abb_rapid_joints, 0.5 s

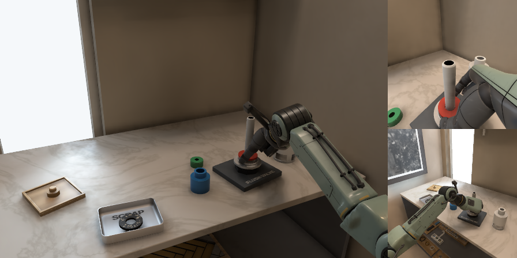R joints -2 -1 113 -17 -66 70, 633 -11 68, 47 32 -82, 55 -83 0, 33, tips 20 20 148, 20 90 150, 8 54 75, -13 52 68. Torso joints 574. Base. Camera -132 484 550, 84 -35 -41, -38 -92 1
MoveAbsJ [-1.5,-0.6,113.0,-17.0,-66.3,70.0], vmax, fine, tool0;
g_MoveTo 32.6;
Set_thumb [19.8,19.9,148.3];
Set_index [19.6,89.7,149.9];
Set_middle [8.0,53.6,75.3];
Set_ring [-13.5,51.6,67.7];
Set_torso [573.6];
Set_base [0.0,0.0,0.0];

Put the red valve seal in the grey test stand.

MoveAbsJ [-1.5,-0.5,113.2,-16.9,-66.5,69.8], vmax, fine, tool0;
g_MoveTo 41.9;
Set_thumb [19.5,12.6,148.4];
Set_index [19.5,97.6,150.0];
Set_middle [8.0,53.1,78.2];
Set_ring [-13.5,50.7,70.2];
Set_base [0.1,0.0,0.0];
